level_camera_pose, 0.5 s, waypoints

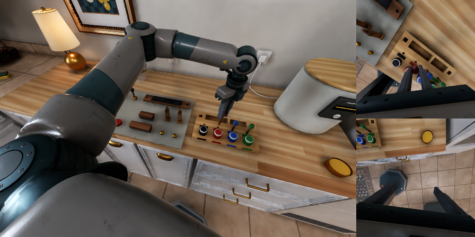R 524 278 -16, 0 100 0, 87 0 -50, 128. L 209 457 406, 0 100 0, 87 0 50, 22. Base. Head 30 50. Camera 1504, 0 77 64, 100 0 0
R631570246500600500587500450128 L552614352500600500587500550022 B500500500 E500500

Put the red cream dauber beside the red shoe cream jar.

L552625352500600500586500551000 E498500
